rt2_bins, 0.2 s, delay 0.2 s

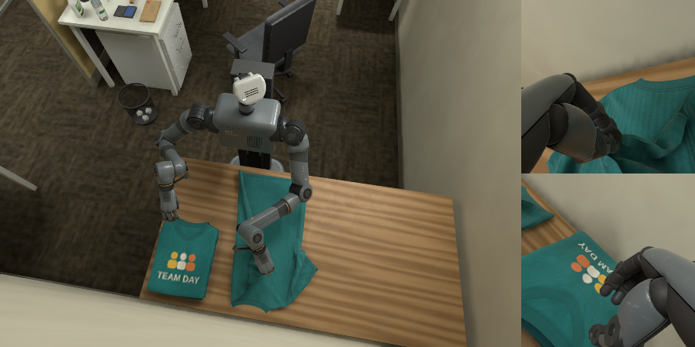R 487 -255 202, 13 3 -99, 97 20 13, 36, tips 17 20 123, 26 73 125, 6 73 125, -15 73 121. L 657 179 105, 6 6 -100, -77 -63 -8, 0, tips 14 -39 124, 23 -45 123, 6 -52 127, -13 -48 121. Base. Camera 837 198 1557, -41 -7 -91, -17 99 0

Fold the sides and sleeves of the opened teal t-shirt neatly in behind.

0 128 128 128 128 128 128 159 128 128 128 128 128 128 128 128 128 128 128 128 126 129 124 126 129 132 255 128 128 128 128 128 128 128 128 128 128 128 128 128 128 128
